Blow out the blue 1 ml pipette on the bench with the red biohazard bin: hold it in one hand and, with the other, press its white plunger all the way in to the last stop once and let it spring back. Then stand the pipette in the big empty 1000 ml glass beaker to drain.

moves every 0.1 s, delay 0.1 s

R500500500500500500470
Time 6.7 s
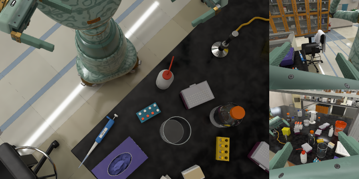C579 R457643317592523469475473407110e367683305 L539682348416516448453527584110e574719431

R501505498499499502500
R503514495499498505500
R506526491498497509500
R510537487497496514500
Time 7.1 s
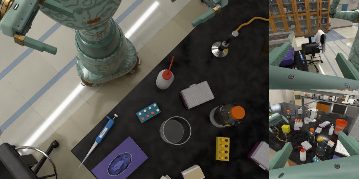C579 R458647315591527470478471407110e366684305 L539682348416516448453527584110e574719431

R512545484496494516500
R512550483495494518500
R512552482495494518500
R512553481496494518500
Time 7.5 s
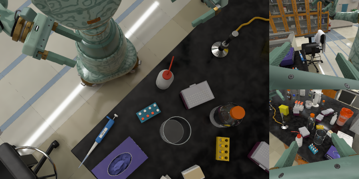C579 R463667308585547475494461408080e365688306 L539682347416516448453527584110e574719431

R511553480496494518500
R511554480495494519500
R511553480495494518500
R510553480496494518500e515506496
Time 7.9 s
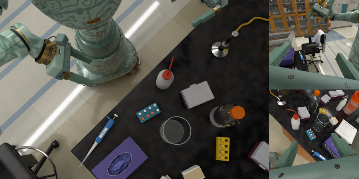C579 R468690300572566479514457411080e367691305 L539682347416516448453527584110e574719431

R509553480496494518500
R509553480495494518500
R509552480495494518500
R508551480495494518500
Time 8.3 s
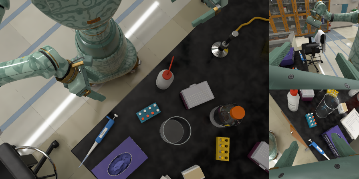C579 R472713291554582481534458416080e374693303 L539682347416516448453527584110e574719431

R507550480495494518500
R506550480495494518500
R505548480495494518500
R504546480495494518500
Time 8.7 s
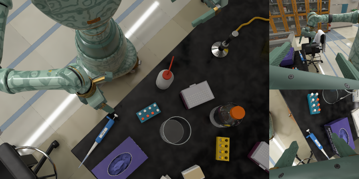C579 R475735283533592480552464422080e384693302 L539682347416516448453527584110e574719431

R503544481495494518500
R501542482494494518500
R500540483494494518500e535507504
R499539483495494518500e534510507 L499499501
